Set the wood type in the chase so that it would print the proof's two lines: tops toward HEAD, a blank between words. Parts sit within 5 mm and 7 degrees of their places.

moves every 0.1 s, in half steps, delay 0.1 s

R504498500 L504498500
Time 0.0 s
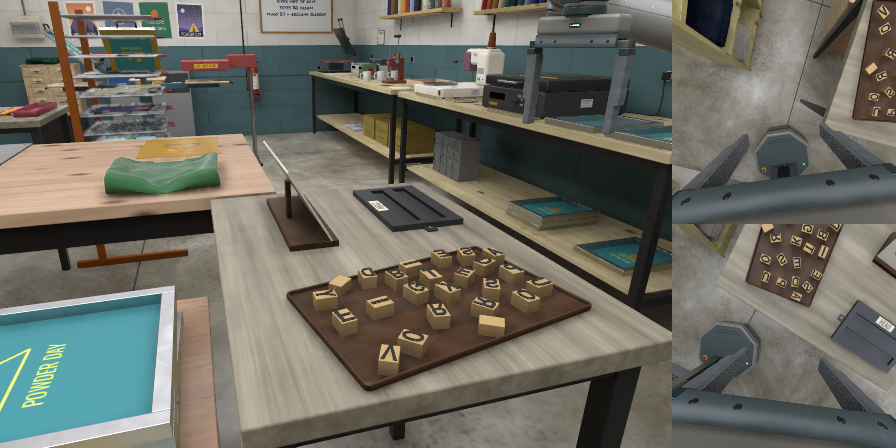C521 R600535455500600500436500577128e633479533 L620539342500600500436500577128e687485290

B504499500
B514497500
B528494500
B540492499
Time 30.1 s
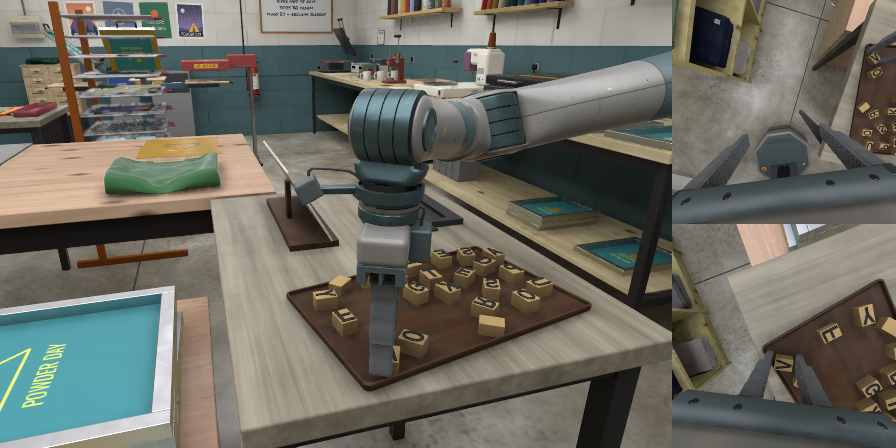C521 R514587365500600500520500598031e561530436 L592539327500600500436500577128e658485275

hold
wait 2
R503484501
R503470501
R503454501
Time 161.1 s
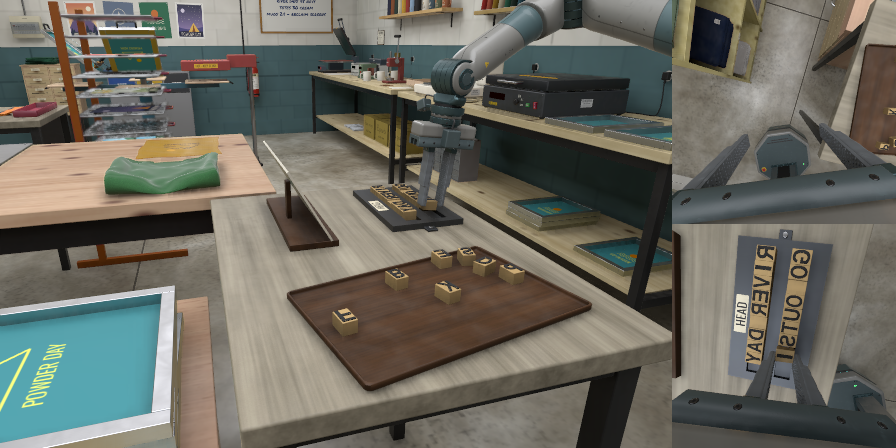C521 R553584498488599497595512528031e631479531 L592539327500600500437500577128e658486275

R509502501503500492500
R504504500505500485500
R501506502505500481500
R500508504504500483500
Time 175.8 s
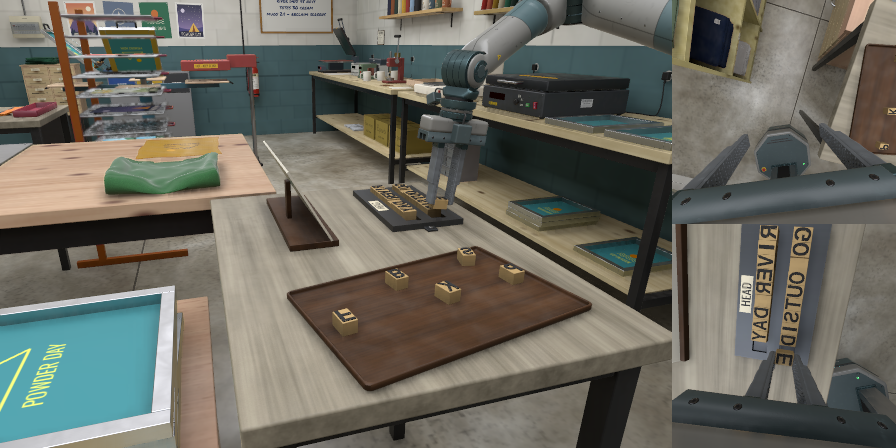C521 R555580488488599496596512526031e630477530 L592539327500600500436500577128e658486275

hold
hold
R502508499
R502518499
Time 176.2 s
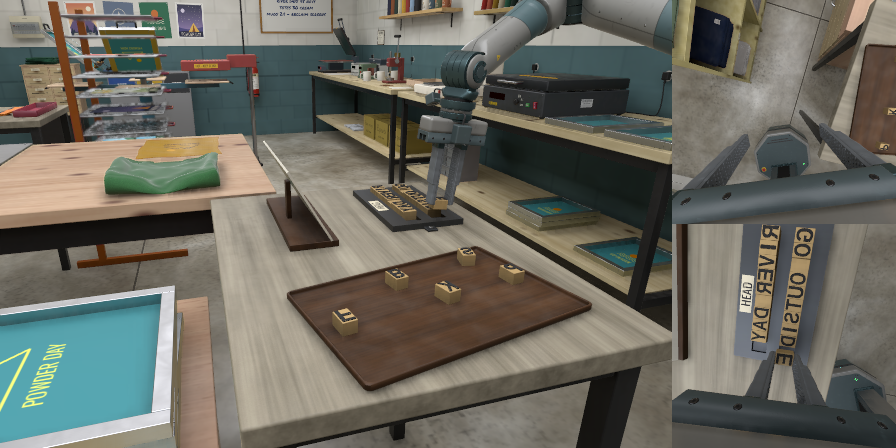C521 R555580488488599497595512527031e630477530 L592539327500600500436500577128e658486275

R502520504
R500514506
R502508506
R503508503
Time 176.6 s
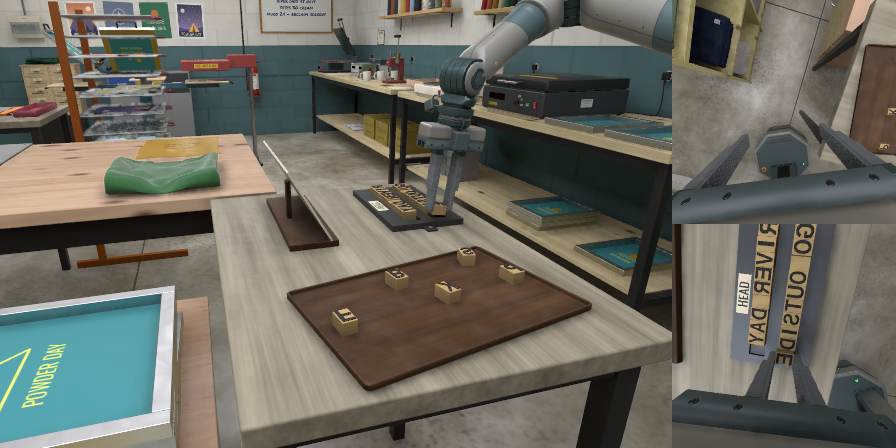C521 R555584489489599497595512527031e629478530 L592539327500600500436500577128e658486275

R507506501
R509504501
R508502499501502493500
R504502498505502485500
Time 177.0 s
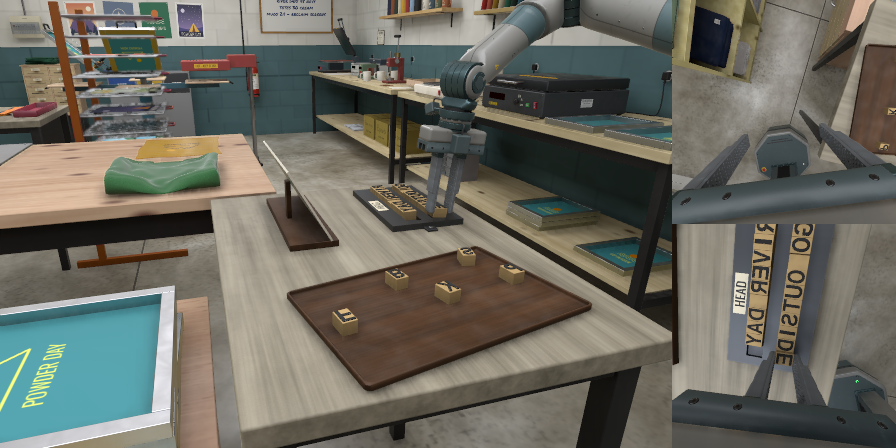C521 R556585489489599497596511527031e628478530 L592539327500600500436500577128e658486275

R502504499505500481500
R502508499506500482500
R502506499
R502504499501500497510
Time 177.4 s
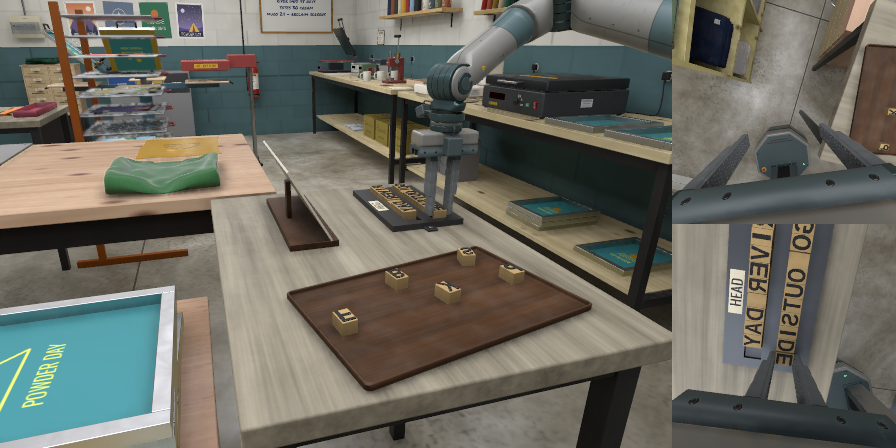C521 R555586489499600500596501527031e623480528 L592539327500600500436500577128e658486275

hold
hold
hold
hold
hold
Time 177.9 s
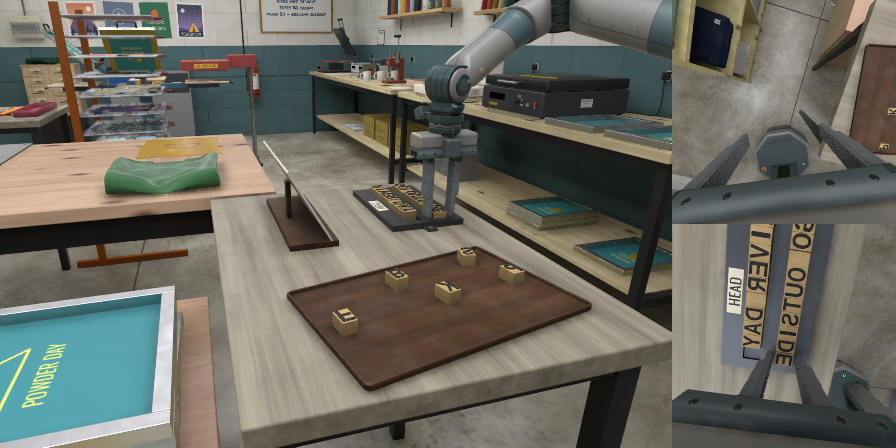C521 R555587489500600500596500527041e622481528 L592539327500600500436500577128e658486275

R502476499
R503458497500498500500
R503450481500486500500
R506460461500472500500
R505468433500450500500
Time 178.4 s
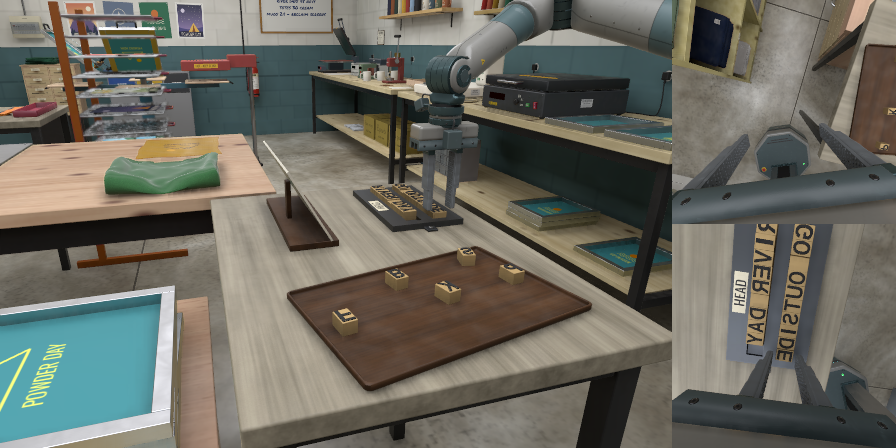C521 R556580487500600500595500531041e623479528 L592539327500600500436500577128e658486275

R506472409500434500500e461530490
R508478387500418500500e446546485
R509482373500408500500
R507492365500400500500
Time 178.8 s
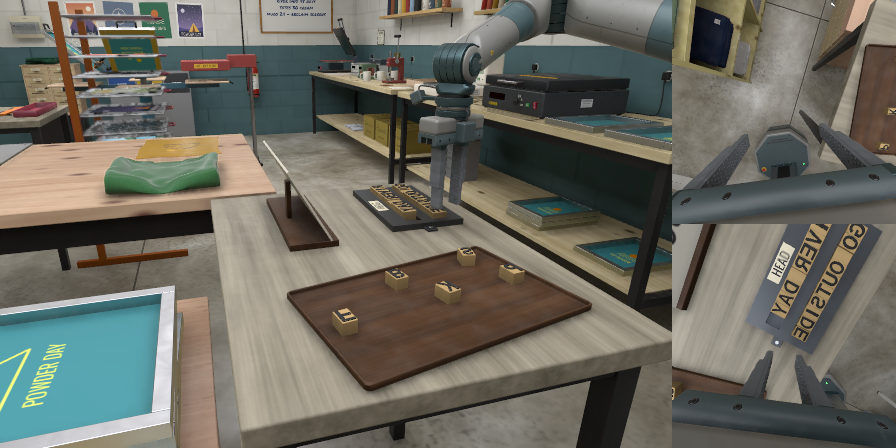C521 R556576471500600500574500567041e615485526 L592539327500600500436500577128e658485275

R509500364500400500500
R509510373500406500500
R508516387500416500500
R507520413500436500500
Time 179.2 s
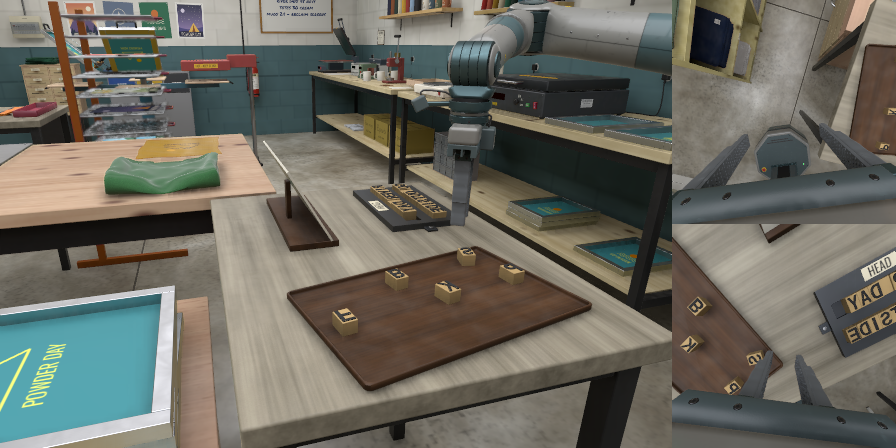C521 R557577447500600500522500597041e600498518 L592539327500600500436500577128e658485275

R507520439500456500500
R506514467498476501500
hold
hold
